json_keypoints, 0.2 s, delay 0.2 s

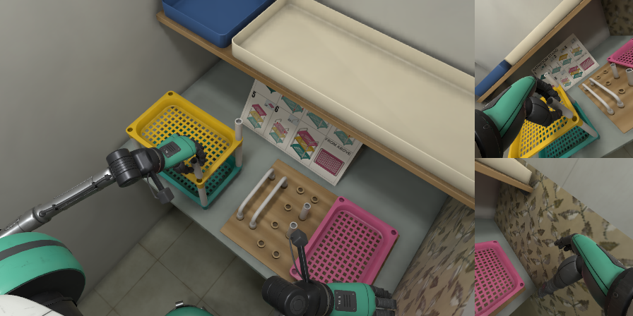R 421 -167 323, 30 -19 -94, 56 -76 33, 96, tips 15 -12 123, 21 106 124, 4 106 125, -13 107 122, -28 104 102. L 419 312 293, 29 -3 -96, -96 5 -29, 14, tips 15 -29 125, 24 -58 125, 6 -57 126, -10 -43 56, -22 -42 51. Camera 170 -72 1094, 36 34 -87, 68 -73 0
{"right": {"points": [384.9, -145.0, 435.3, 388.3, -123.4, 303.9, 453.4, -211.3, 342.2], "thumb": [15.0, -12.1, 123.1], "index": [21.1, 105.7, 124.2], "middle": [4.0, 106.4, 125.3], "ring": [-12.5, 106.7, 121.6], "little": [-28.1, 104.4, 102.2]}, "left": {"points": [384.4, 315.4, 408.3, 402.9, 312.5, 288.6, 435.0, 310.9, 298.3], "thumb": [14.9, -29.0, 124.7], "index": [23.9, -58.5, 125.4], "middle": [5.9, -56.7, 126.2], "ring": [-9.9, -42.9, 55.7], "little": [-21.7, -41.5, 51.0]}}

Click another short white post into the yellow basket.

{"right": {"points": [387.9, -148.9, 434.9, 391.4, -127.1, 303.4, 456.4, -215.2, 341.7], "thumb": [14.9, -12.0, 123.1], "index": [21.1, 105.6, 124.2], "middle": [3.9, 106.3, 125.3], "ring": [-12.6, 106.7, 121.6]}, "left": {"points": [393.9, 307.9, 407.2, 412.0, 306.8, 288.1, 431.4, 305.7, 292.8], "thumb": [15.5, -42.3, 121.3], "index": [22.7, -53.4, 123.9], "middle": [5.7, -49.7, 123.0], "ring": [-10.1, -43.2, 55.5], "little": [-21.3, -41.5, 51.0]}}
